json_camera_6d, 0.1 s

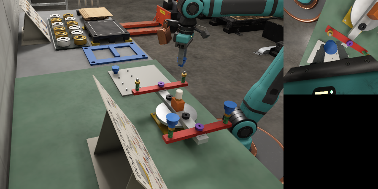R 172 -150 1053, -5 84 54, -40 48 -78, 35. Base. Camera 632, 4 -84 -54
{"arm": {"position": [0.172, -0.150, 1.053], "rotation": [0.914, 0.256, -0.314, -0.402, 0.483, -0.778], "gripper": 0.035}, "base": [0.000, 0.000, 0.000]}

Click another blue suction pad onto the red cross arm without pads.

{"arm": {"position": [0.190, -0.137, 1.049], "rotation": [0.917, 0.249, -0.313, -0.398, 0.484, -0.779], "gripper": 0.030}, "base": [0.000, 0.000, 0.000]}
